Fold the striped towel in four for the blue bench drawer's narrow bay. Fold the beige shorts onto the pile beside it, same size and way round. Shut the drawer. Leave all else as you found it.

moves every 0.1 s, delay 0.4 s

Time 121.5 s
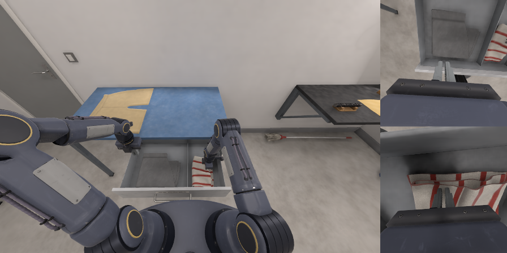C548 R536736355500600500501500400007e543601337 L428658341500600500600500501007e414546285

R500502501
R500502503
R500502504
R501502505
R501502506
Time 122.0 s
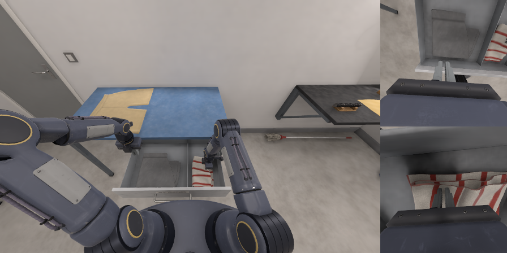C548 R536736356500600500501500400007e542602337 L428658341500600500600500501007e414546285

R500502506e505504501
R500502507
R500502508
R500502508
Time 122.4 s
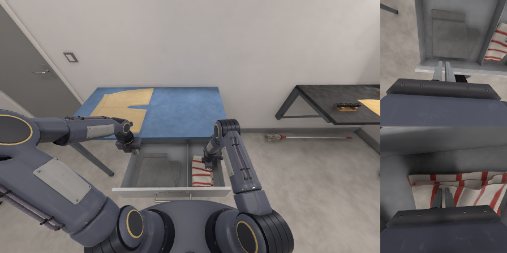C548 R536736358500600500501500400007e543602337 L428658341500600500600500501007e414546285

R500502505
hold
hold
hold
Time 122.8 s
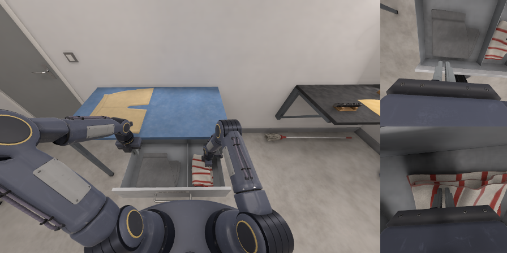C548 R536736361500600500501500400007e544603338 L428658341500600500600500501007e414546285

R501495499
R501487499
R501483498
R500482498
R500483497
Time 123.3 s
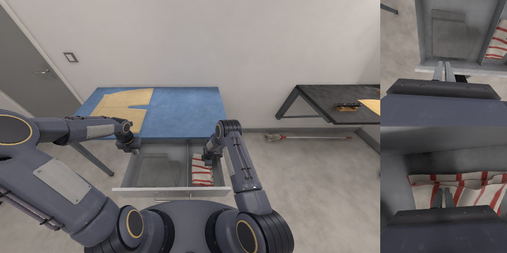C548 R536736361500600500501500400007e545602337 L428658341500600500600500501007e414546285

R500486496
R501489496
R501491496500500500514
R501493494
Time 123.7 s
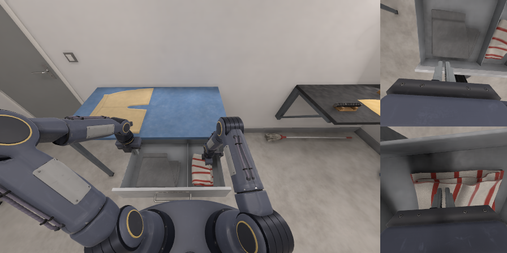C548 R536729361500600500501500400007e545596336 L428658341500600500600500501007e414546285

R500495490500500500528
R501497485
R501497481500500500534
R502497479
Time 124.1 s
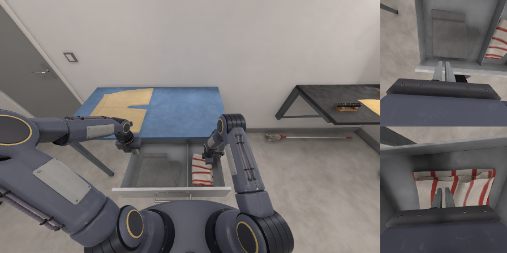C548 R536725359500600500501500400007e545592335 L428658341500600500600500501007e414546285

R501498477500500500519
R501498477
R501498480500500500514
R502499485
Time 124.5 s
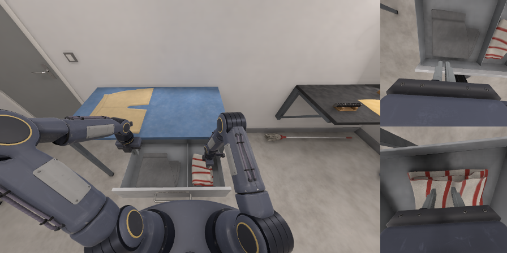C548 R536724353500600500501500400050e543589334 L428658341500600500600500501007e414546285

R501500489
R501502493
R500504496
R500506498
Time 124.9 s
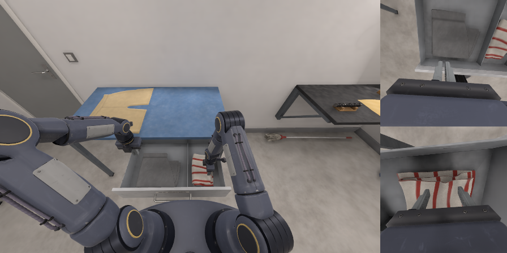C548 R536723344500600500501500400077e541587333 L428658341500600500600500501007e414546285

R500509499
R501511498
R501513499
R501514499
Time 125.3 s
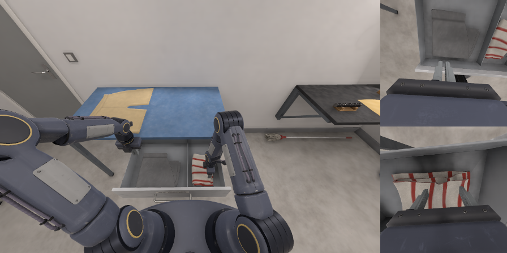C548 R536724342500600500501500400078e540588333 L428658341500600500600500501007e414546285

R500515499
R500515499
R500514500
R501510499
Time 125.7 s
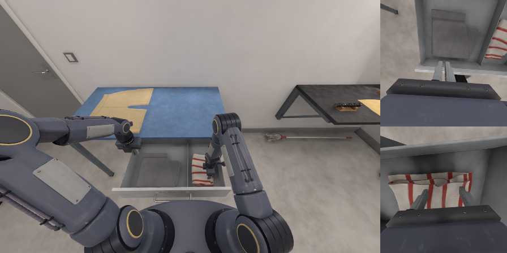C548 R537730342500600500501500400078e539593335 L428658341500600500600500501007e414546285

R501507499
R500505499
R500504499500500500506
hold
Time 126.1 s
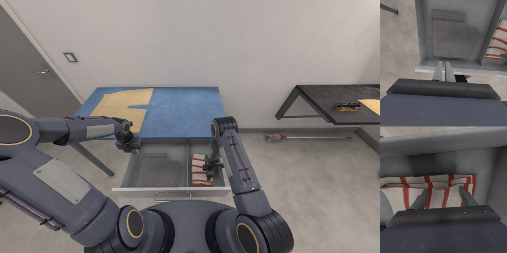C548 R536735342500600500501500400077e539599336 L428658341500600500600500501007e414546285

hold
R501503499
R501503499500500500505
hold
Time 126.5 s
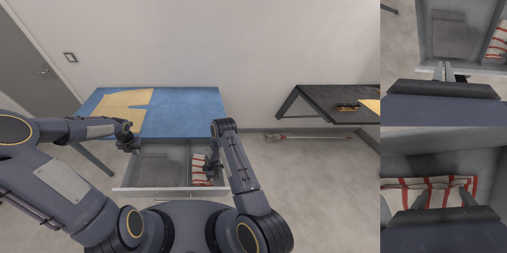C548 R537736342500600500501500400077e538599336 L428658341500600500600500501007e414546285

R501503498500500500506
hold
R501503498500500500506
hold
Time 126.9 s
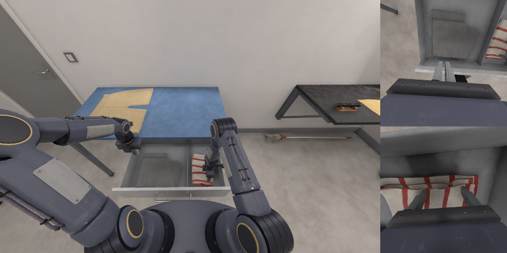C548 R537736343500600500501500400086e538599336 L428658341500600500600500501007e414546285

R501503498500500500506
hold
hold
hold
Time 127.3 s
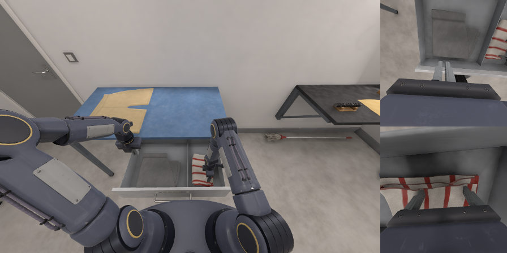C548 R537736343500600500501500400096e538599336 L428658341500600500600500501007e414546285

R501499498 L503499501500497500500
R501494498 L505499503500494500500
R501489498 L507500506500491501500
R501486498 L508500507500490501500
R500483499 L509500507500488500500
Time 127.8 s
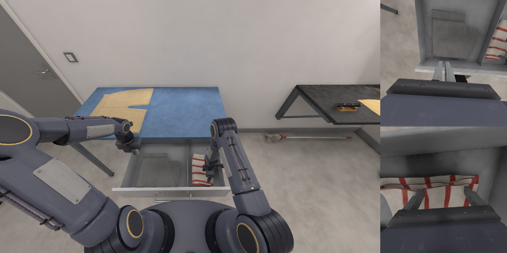C548 R537736343500600500501500400102e539599336 L429658341500600500600500502007e414546285

R500481499500500500490 L510500508500486500500
R500478500 L511500509500485500500
R500476499500500500479 L512500510500485500503
R499472500 L513500511500483500500
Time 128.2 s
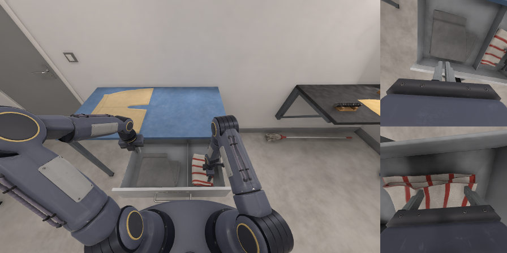C548 R537730342500600500501500400102e539594335 L431658344500600500599500517007e416547288

R498468501500500500482 L513500512500482500500
R498465501e510469488 L514500512501481500500
R497463502500500500489e511468486 L514500513501480500500
R497461503e509468483 L515501513500480500500
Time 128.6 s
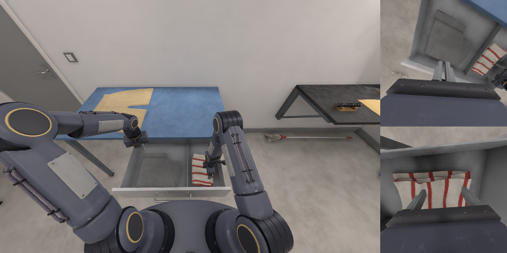C548 R536720342500600501501501400081e539584332 L436659349500600499592500539008e418548293

R497461503500500500490e507469482 L514501513500480500500
R497462503e507471481 L514501513500480500500
R498464503500500500489e507474481 L514500513501480500503
R498466503 L514500512500480500500
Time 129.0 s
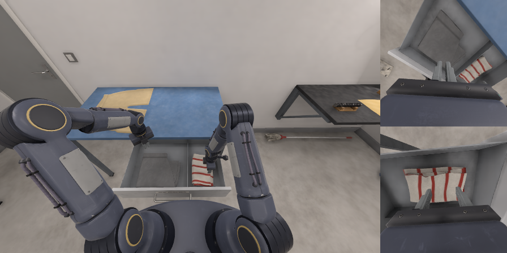C548 R535705343500600501501501400061e542570325 L442659355500600499578500563009e423549298

R498467503500500500495 L514500513500480500504
R498470503499500500500 L514501513500481500500e510506513
R498473504499500500495 L513501512501482501500e509506511
R498473506 L513500511501482501500e511505510
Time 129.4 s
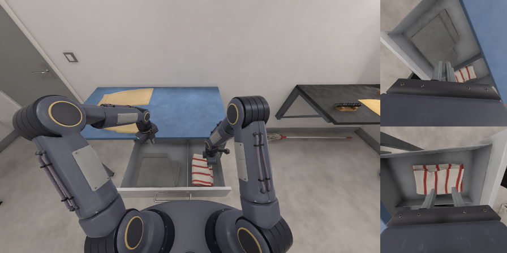C548 R534690345500600501501501400040e545558317 L447659360500600499556500583009e427551303

R498474506500500500495 L512500510500483500500
R497474506 L511500510500485500500
R497475506500500500495 L510500510500486500500
R498477506 L509500508501487500500
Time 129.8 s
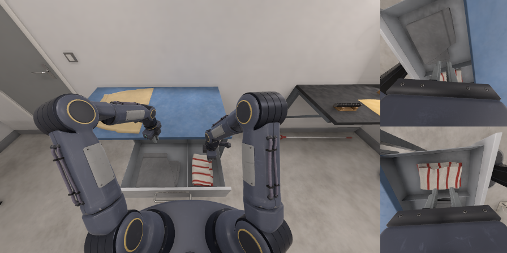C548 R533678347500600500501500400030e548551310 L453660366499600500531501595013e432553308

R498477507500500500495 L508500507501488500500
R498478507 L507500505500491500500
R498480507 L506499504500493500500
R499488504 L503500502500496500500
